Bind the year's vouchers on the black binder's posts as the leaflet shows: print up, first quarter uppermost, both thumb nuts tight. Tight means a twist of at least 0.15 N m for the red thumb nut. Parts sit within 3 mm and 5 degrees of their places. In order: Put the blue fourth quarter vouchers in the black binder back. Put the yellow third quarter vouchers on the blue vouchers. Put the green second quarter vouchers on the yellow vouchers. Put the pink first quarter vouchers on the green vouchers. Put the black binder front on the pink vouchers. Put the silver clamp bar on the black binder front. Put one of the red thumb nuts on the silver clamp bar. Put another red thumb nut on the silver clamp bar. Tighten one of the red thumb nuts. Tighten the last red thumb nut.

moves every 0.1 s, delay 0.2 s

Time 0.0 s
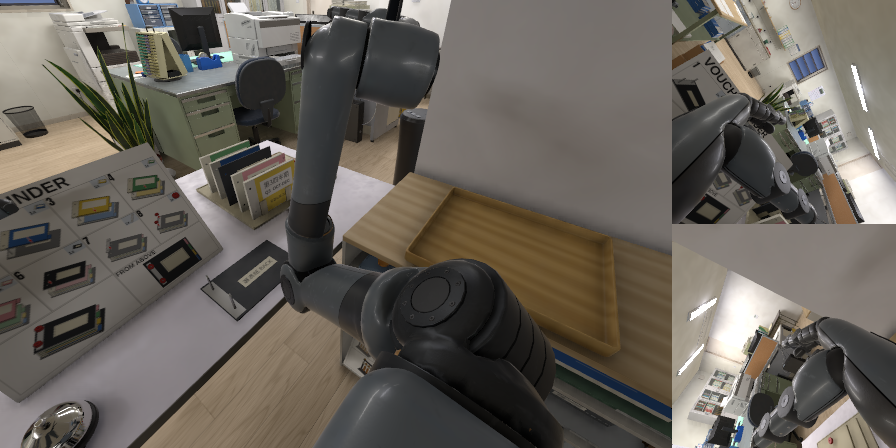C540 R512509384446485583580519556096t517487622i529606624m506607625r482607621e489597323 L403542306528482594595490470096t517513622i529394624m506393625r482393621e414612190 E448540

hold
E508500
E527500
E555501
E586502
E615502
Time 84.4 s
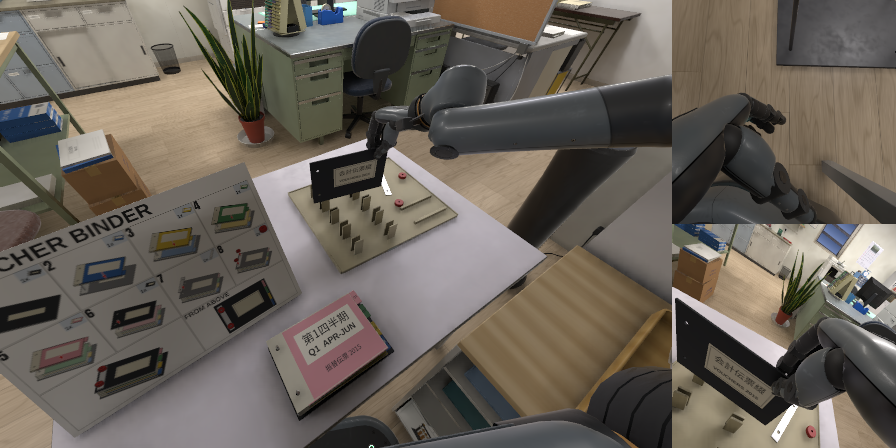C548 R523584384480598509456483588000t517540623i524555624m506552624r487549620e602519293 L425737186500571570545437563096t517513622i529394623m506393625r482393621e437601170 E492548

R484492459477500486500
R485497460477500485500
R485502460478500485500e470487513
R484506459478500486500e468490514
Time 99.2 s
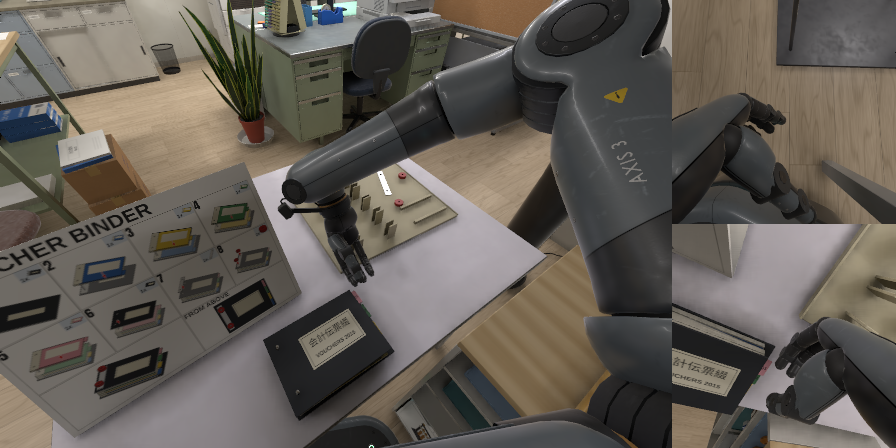C548 R510618321542540418502589545030t517524623i526570624m506570625r485570621e554522316 L426737186500571570545437563096t517513622i529394623m506393625r482393621e437601170 E492548

R500489500e499488500 L500489500e499489501
R500485500e500484500 L500484500e499485501
R500481500e500481500 L500481500e500481500
R500477500e501479499 L500477500e501477497
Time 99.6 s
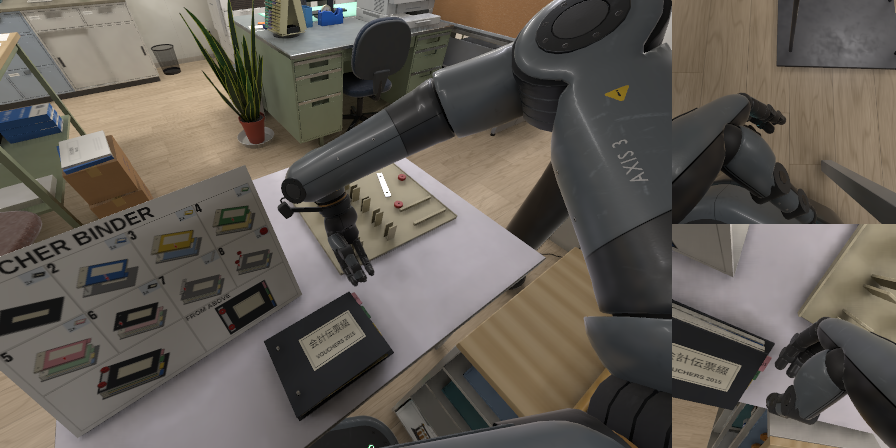C548 R510618321542540418502589545030t517524623i526570625m506570625r485570621e554521315 L426736186500571570545437563096t517513622i529394623m506393625r482393621e437601169 E492548

R500475500e502477499 L500475500e501475495
R500476500e501478499 L500476500e501476497
R500479500e500479500 L500479500e500479500
R500481500e500480500 L500481500e500481501
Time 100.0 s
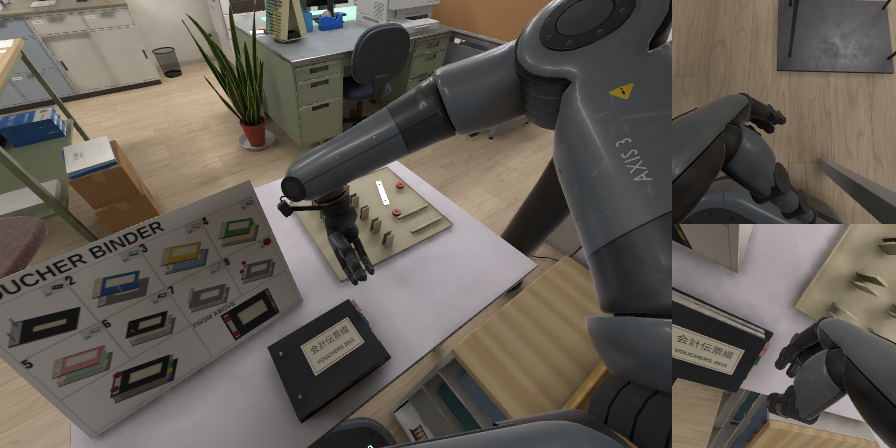C548 R510616321542540418502589545030t517523623i526570625m506570625r485570621e554521315 L425735186500571570545437563096t517513622i529394623m506393625r482393621e437599168 E492548

R500480500e500480500 L500480500e500480500
R500481500e500481500 L500480500e500481501
R500480500e500480500 L500480500e499480501
R500479500e500479500 L501479500e500479500
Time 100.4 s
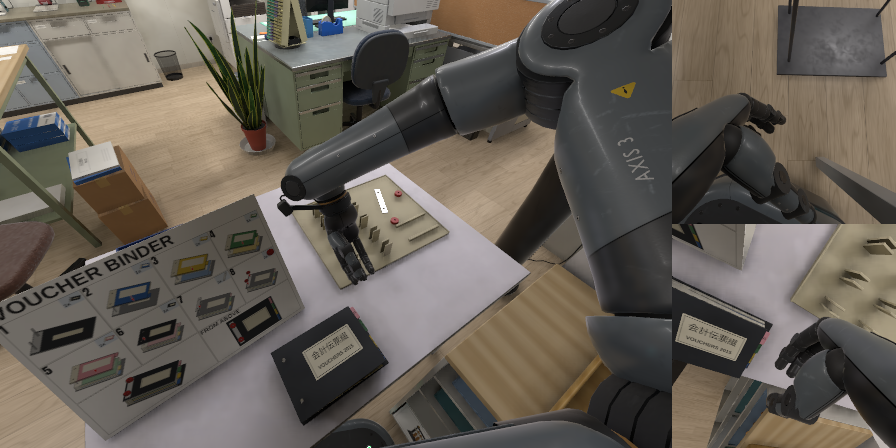C548 R510616321542540418502589545030t517524623i526570625m506570625r485570621e554520315 L425735186501571570545437563096t517513622i529394623m506393625r482393621e437599168 E492548

R500478500e501478500 L500478500e500478499
R500479500e500479500 L500479500e500480500
R500479500e500479500 L500479500e500480500
R500480500e500480500 L500481500e500481501
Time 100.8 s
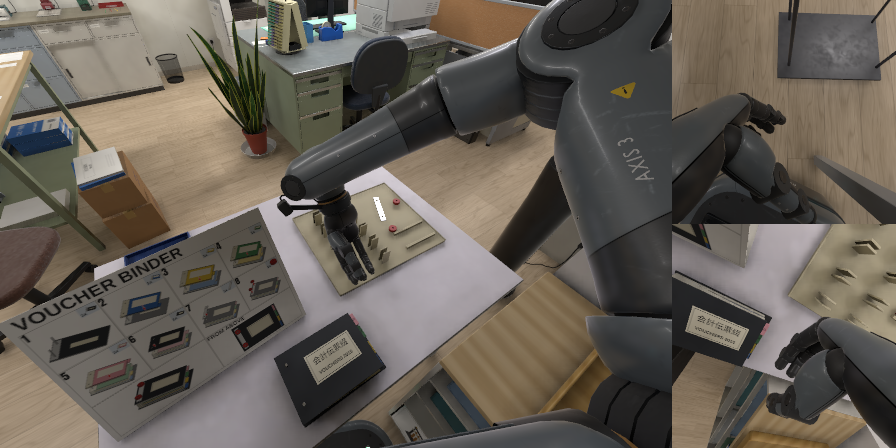C548 R510616321542540418502589545030t517524623i526570625m506570625r485570621e554521315 L426735186500571570545437563096t517513622i529394623m506393625r482393621e437599168 E492548

R500480500e500480500 L500480500e500480500
R500481500e500480500 L500480500e500481501
R500479500e500479500 L500479499e500479500
R500479500e500479500 L500479501e500479500
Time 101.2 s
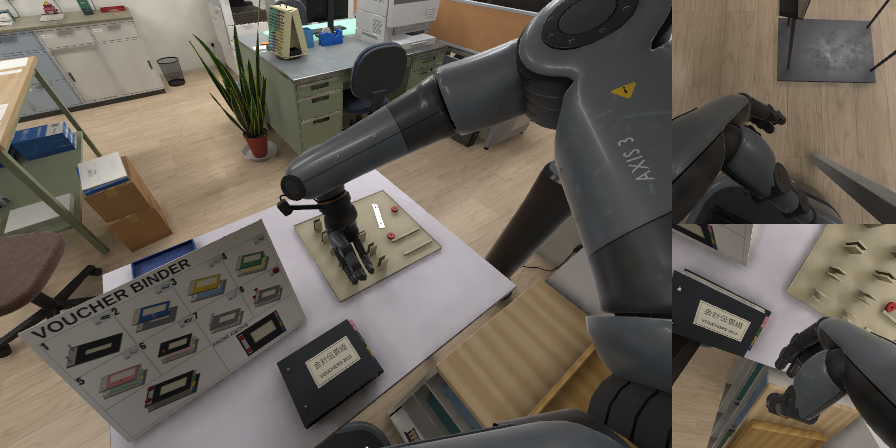C548 R510616321542540418502589545030t517524623i526570625m506570625r485570621e554521315 L426735186501571570545437563096t517513622i529394623m506393625r482393621e437599168 E492548

R500480500e500480500 L500480500e500480500
R500481500e500481500 L500481500e499481501
R500481500e500480500 L500481500e500481501
R500480500e500479500 L500480500e500480500
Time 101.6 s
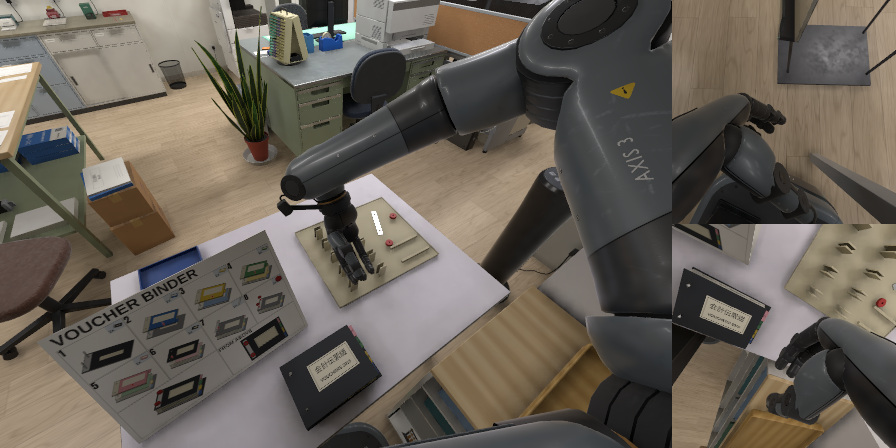C548 R510616321542540418502589545030t517524623i526570625m506570625r485570621e554521315 L425735186500571570545437563096t517513622i529394623m506393625r482393621e437599168 E492548

R500480500e500480500 L500480500e500480500
R500480500e500480500 L500480500e500480500
R500482500e500481500 L500482500e499482502
R500486500e499483501 L500486500e498486505
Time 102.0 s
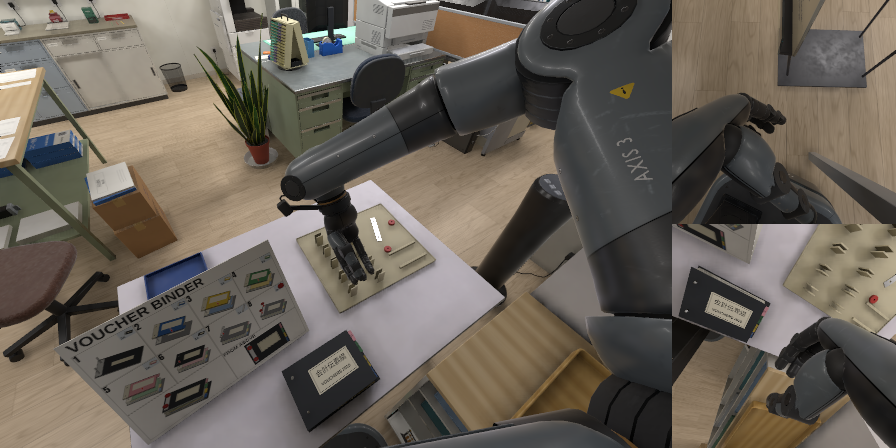C548 R510616321542540418502589545030t517524623i526570625m506570625r485570621e554521315 L425735186500571570545437563096t517513622i529394623m506393625r482393621e437600168 E492548

R500490500e499488501 L500490500e499490505
R500495500e500493500 L500494500e500495502
L500498500
hold
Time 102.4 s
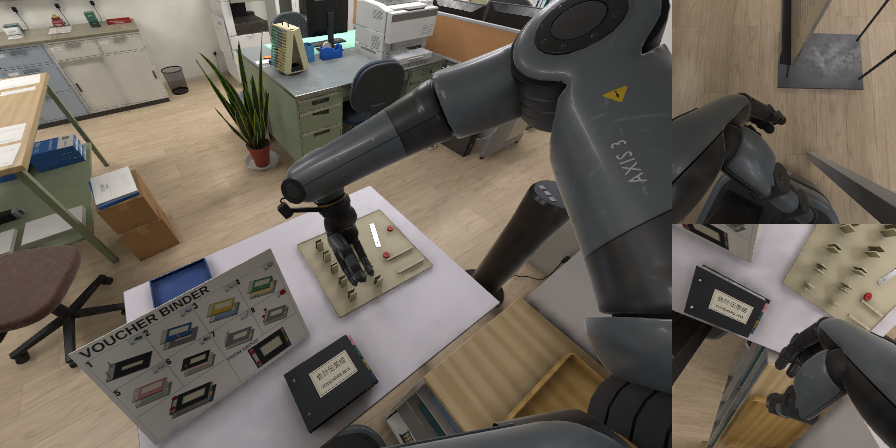C548 R510618321542540418502589545030t517524623i526570625m506570625r485570621e553522315 L425737186500571570545437563096t517513622i529394623m506393625r482393621e437601170 E492548

hold
hold
R500499500 B502500504
B509500516
B519501533
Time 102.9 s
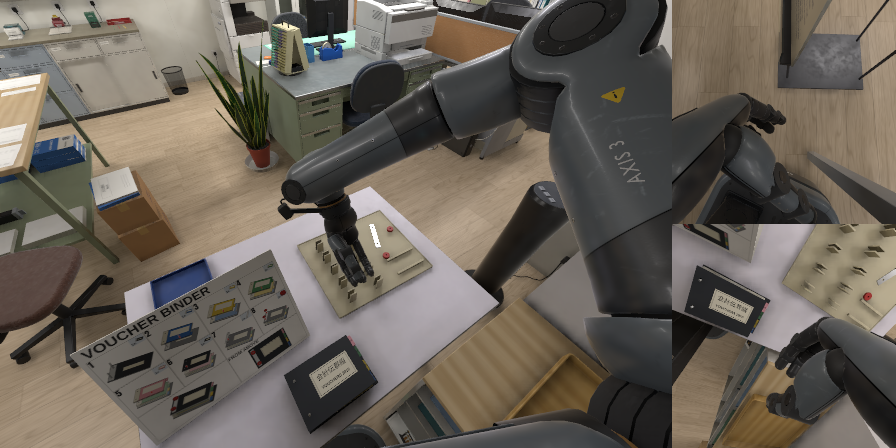C548 R510618321542540418502589545030t517523623i526570625m506570625r485570621e553522316 L425737186500571570545437563096t517513622i529394623m506393625r482393621e437601170 E492548

B527501550
R497501505499499500500 L500500502 B533502560
L500500501 B537502566
B538502567
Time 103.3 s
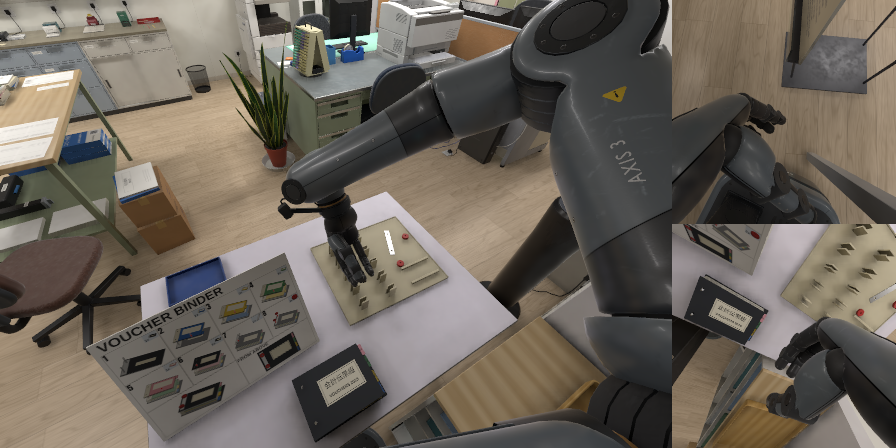C548 R510618321542540418502589545030t517523623i526570625m506570625r485570621e553522316 L425737186500571571545437563096t517513622i529394623m506393625r482393621e436601171 E492548

B535502563
B530502554
B523501540
B514501523
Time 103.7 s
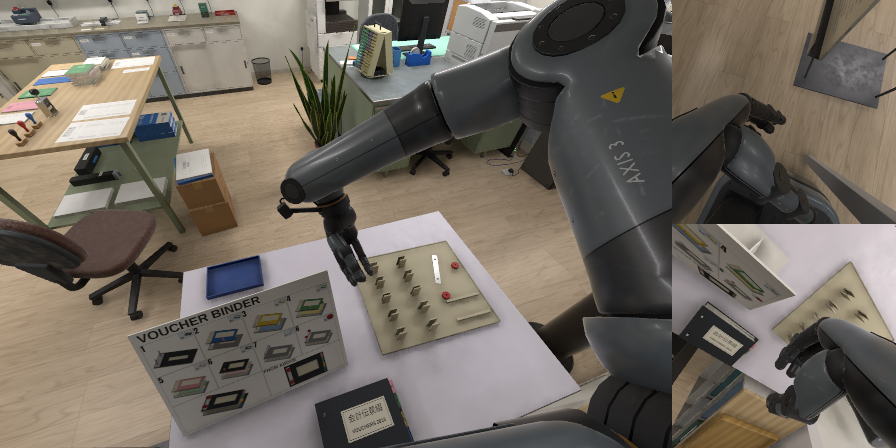C548 R510618321542539418502590544030t517524623i526570625m506570625r485570621e553522315 L426737185500571570545437563096t517513622i529394623m506393625r482393621e437601169 E492548

R502499497
L500500499
hold
hold
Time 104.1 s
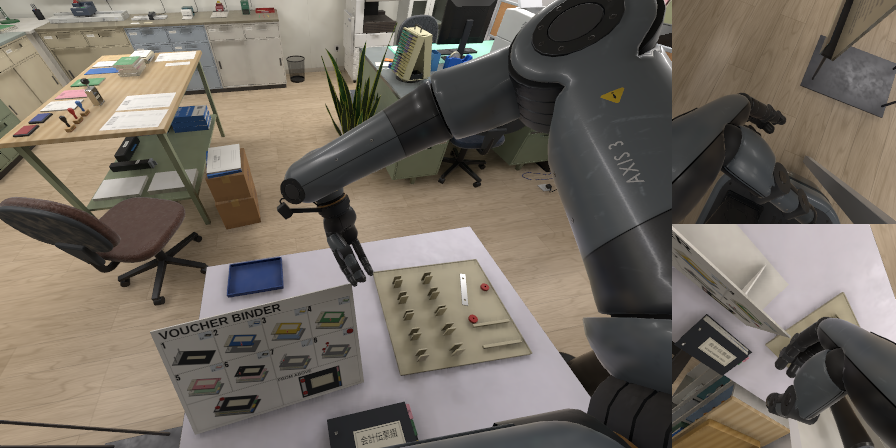C548 R510618321543539418502590544030t517524623i526570625m506570625r485570621e554522314 L426737185501571570545437563096t517513622i529394623m506393625r482393621e437601169 E492548

hold
hold
hold
hold
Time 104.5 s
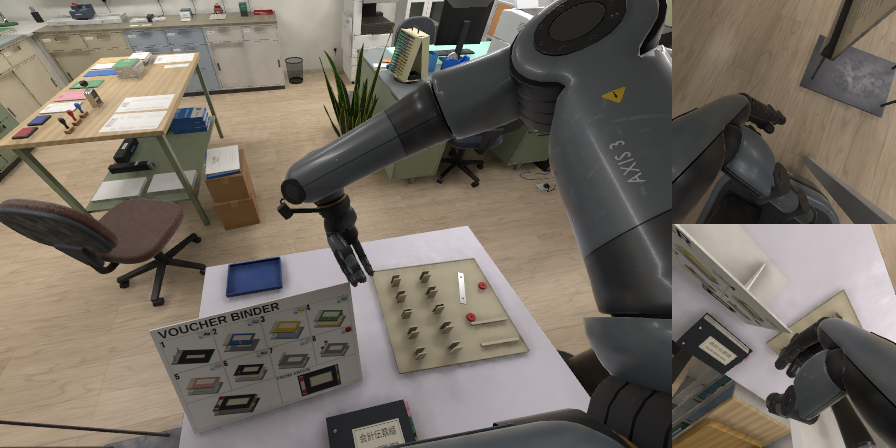C548 R510618321542539419502590544030t517524623i526570625m506570625r485570621e553522316 L426737186500571570545437563096t517513622i529394623m506393625r482393621e437601170 E492548

hold
hold
E496504
E479523
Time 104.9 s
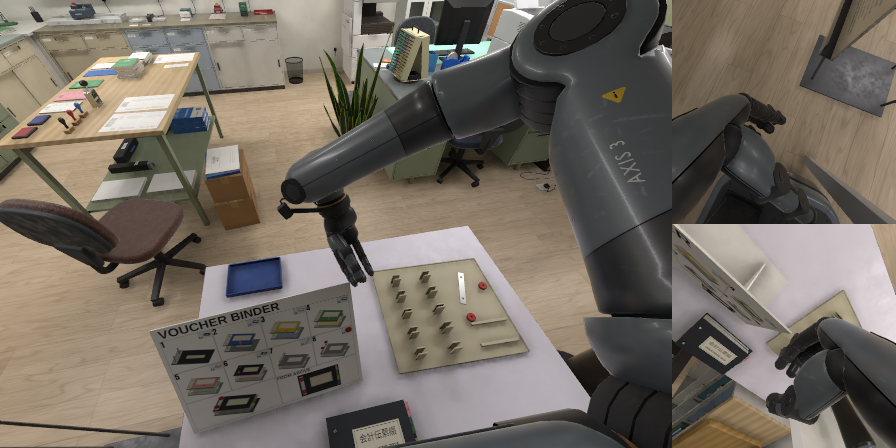C548 R510618321542540419502590544030t517523623i526570625m506570625r485570621e553522316 L425737186500571570545437563096t517513622i529394623m506393625r482393621e437601170 E492548

E455548
E437567
E438565
E458544
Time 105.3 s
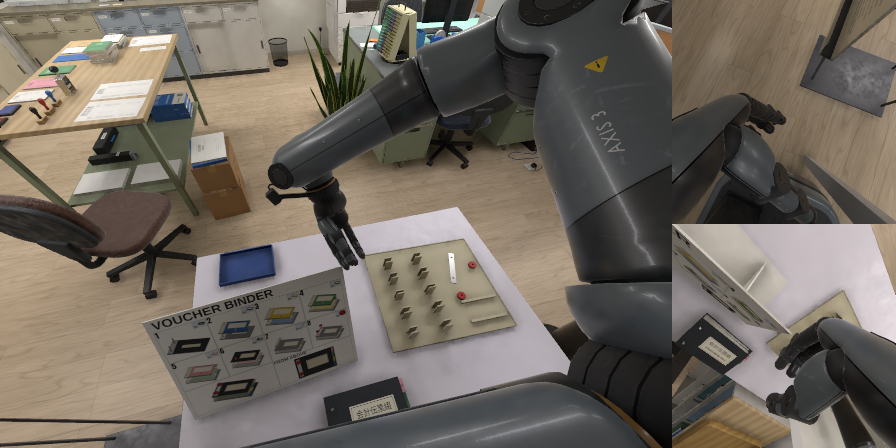C552 R503616322549539422498590544030t517524623i526570625m506570625r485570621e547520320 L429735181495571570540437566096t517513622i529394623m506393625r482393621e441600166 E488553

hold
hold
hold
hold
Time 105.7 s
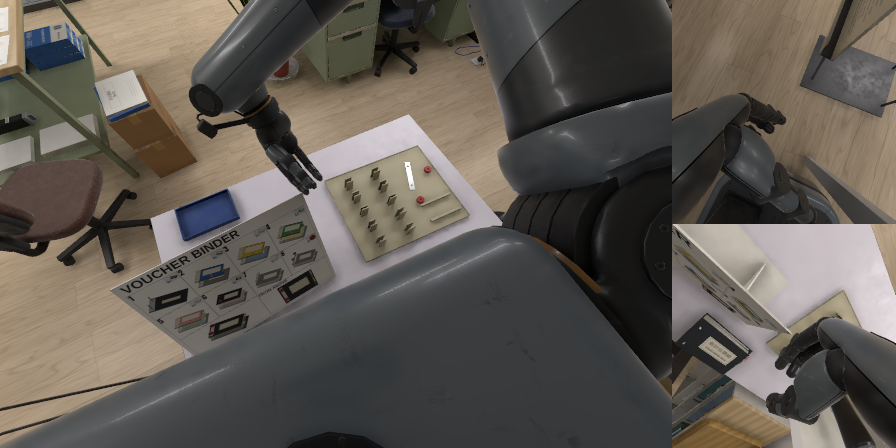C565 R484612324564539434489590543030t517524623i526570625m506570625r485570621e527516331 L441731170481571568526437573096t517513622i529394623m506393625r482393621e456596158 E475565

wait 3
Rt500495501i501506501m500495497r500498500
Rt500484502i502518502m500483485r501486493
Rt500473501i502525501m500475467r502475476
Rt500472499i502525499m500480459r502472457
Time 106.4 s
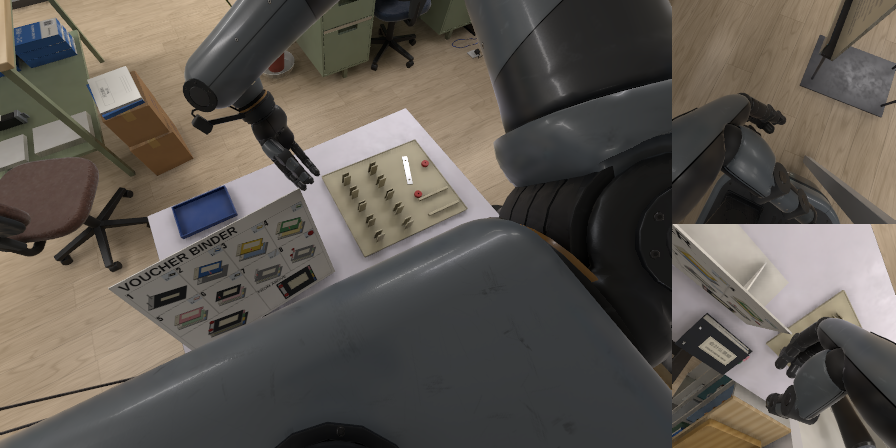C566 R483612324564539434489590543032t517521624i526573625m506568623r485569621e526516331 L442731170480571567525437574096t517513622i529394623m506393625r482393621e457596158 E475566

Rt500477497i502519497m500491469r500485458
Rm500499483
Rm500499492r500499489
Rr500499494
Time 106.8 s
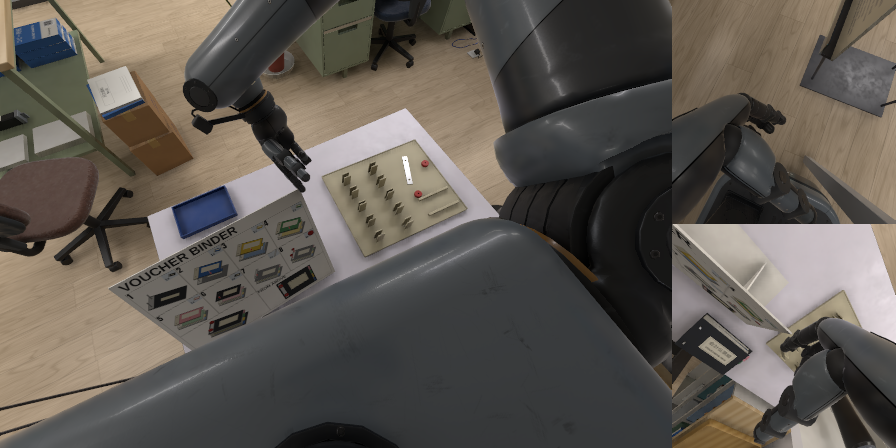C566 R483612324564539434489590543066t517491623i529602625m506545581r487540576e526516331 L442731170480571567525437574096t517513622i529394623m506393625r482393621e457596158 E475566

R500499502501498502500t500503501i499497501
R497496510507493511500t500509502i499491501
R495493518513487519500t500511502i499488501
R496492522516484521500t500510501i499488499
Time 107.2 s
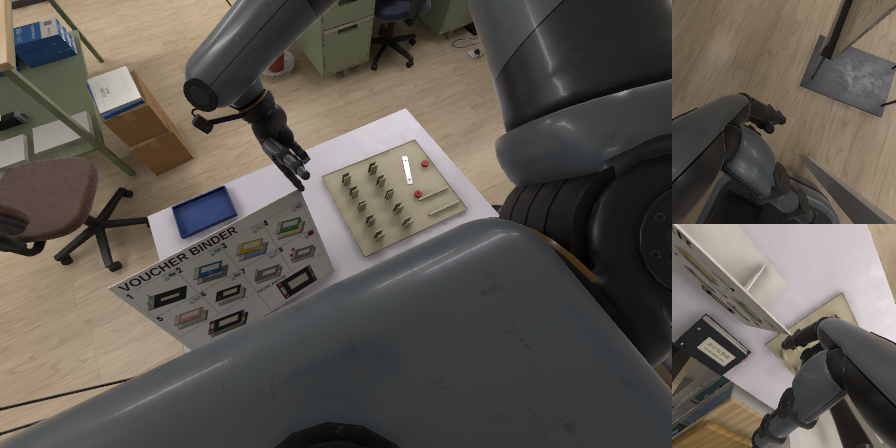C566 R483612325565543437485588544068t517488622i529603624m506543575r487540567e527516331 L442731170480571567525437574096t517513622i529394623m506393625r482393621e457596158 E475566

R496491522516482521500t500510498i499490494e527475491
R496489523517481520500t500510493i499488488
R495489523518481518500t500511488i499488485
R496488523518480517500t500511485i499490489
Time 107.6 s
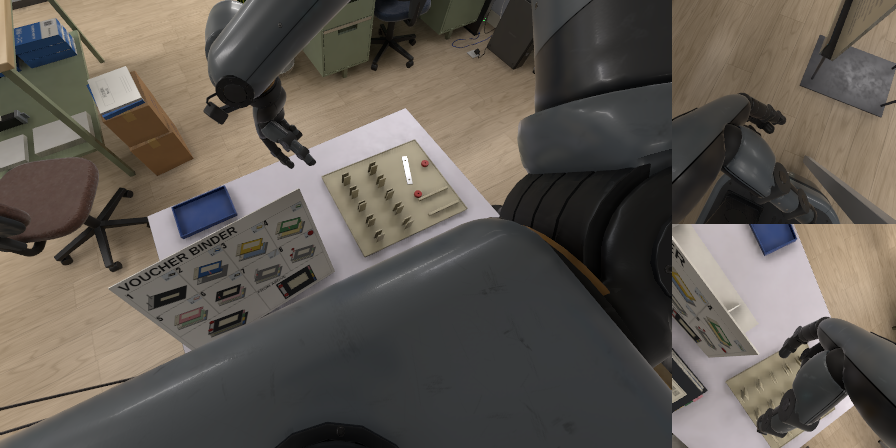C566 R480609336558574467447565554046t517502623i527587622m506543575r487540567e537506329 L442731170480571567525437574096t517513622i529394623m506393625r482393621e457596158 E475566

R497487522518479515500t500510490i499490495e535498497
R497487520519478513500t500510495i499495499e542514504
R499488520520478511500t500509499i499495500e542520505
R500488520521477509500t501502499i500496499r500500499
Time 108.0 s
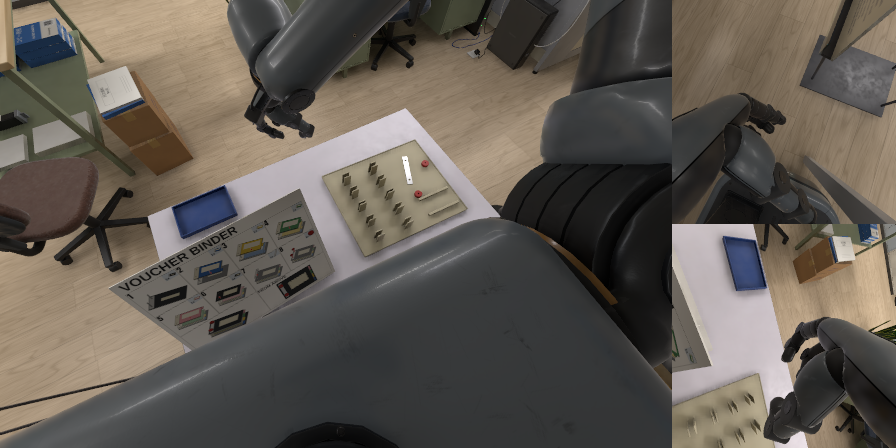C566 R478604347542590507419535547025t517516609i526573609m506543575r487540567e551501326 L442731170480571567525437574096t517513622i529394623m506393625r482393621e457596158 E475566

R500488519521477507500t501505498i499491497m500500497r500500497e536522501
R501489517522477505500t500501499i500499500m500501500r500501500e536525500
R503490517522477504500i500499500
R505493516522477501500i500504502m500500502r500500502
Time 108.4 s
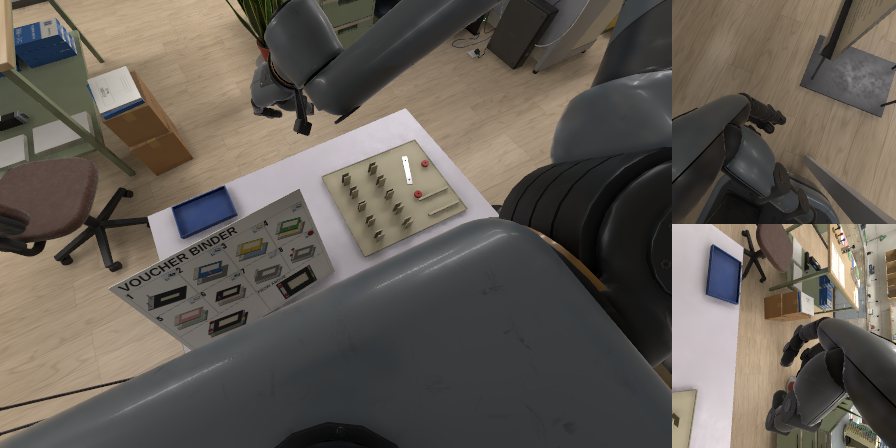C566 R477598357522585547403512523015t518523607i526566607m506544574r487540565e568509327 L442731170480571567525437574096t517513622i529394623m506393625r482393621e457596158 E475566

R506495515522477499500
R506498514522477497500
R507500512522478496500i500501500
R508502510521478494500
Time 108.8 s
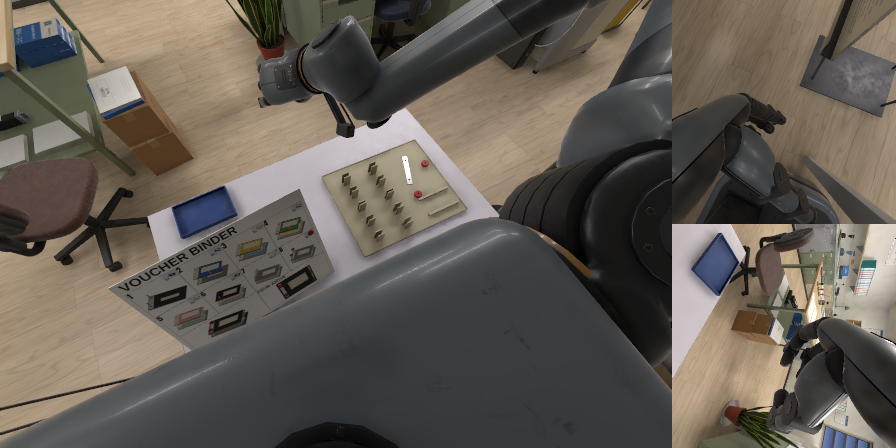C566 R478594364499564577401510491017t517523607i526569609m506544575r487540567e580517325 L442731170480571567525437574096t517513622i529394623m506393625r482393621e457596158 E475566

R509505509520477492500
R510509509520477490500
R511512508520478489500
R512516507519478488500
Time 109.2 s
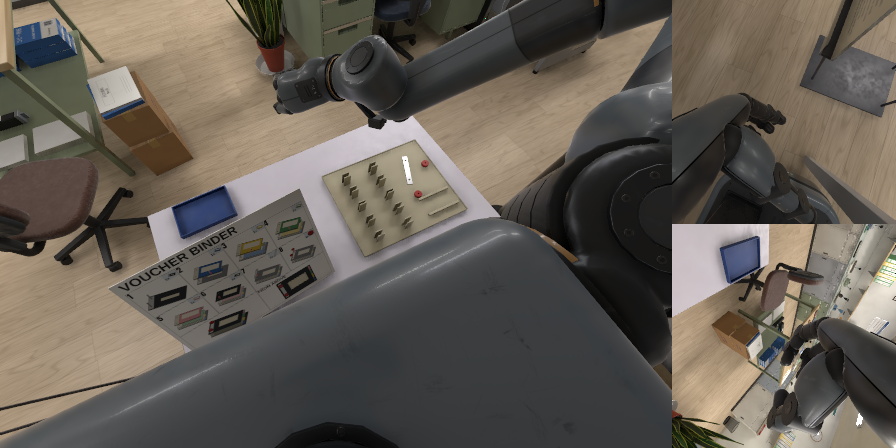C566 R482595369476539589411528464017t517523607i526569609m506544575r487540567e588524322 L442731170480571567525437574096t517513622i529394623m506393625r482393621e457596158 E475566

R512518506517479486500
R512517506513483487500
R510515505510487489500
R510514505508488490500
